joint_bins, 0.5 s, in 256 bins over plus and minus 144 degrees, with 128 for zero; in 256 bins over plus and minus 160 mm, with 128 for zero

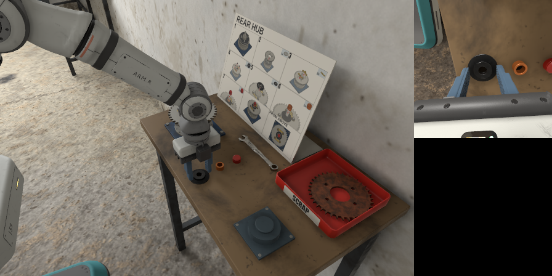R joints 7 43 90 0 48 -105, 651 -68 23, -1 0 -100, 99 14 -1, 46. Torso joints 483. Base. Camera 498 -594 605, 25 72 -65, 93 -36 -4

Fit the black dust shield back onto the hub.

128 128 128 128 127 128 14 128 128 128 128
